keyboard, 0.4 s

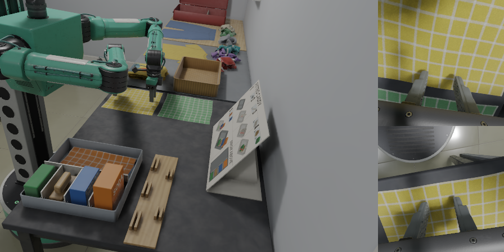R -297 691 1355, 0 100 0, 12 0 99, 40. L -111 691 1327, 0 100 1, 13 -1 99, 42. Base. Camera 1523, 6 53 84, 99 -11 0

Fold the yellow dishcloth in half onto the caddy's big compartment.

R> f13 w1 L> d2 f14 w1
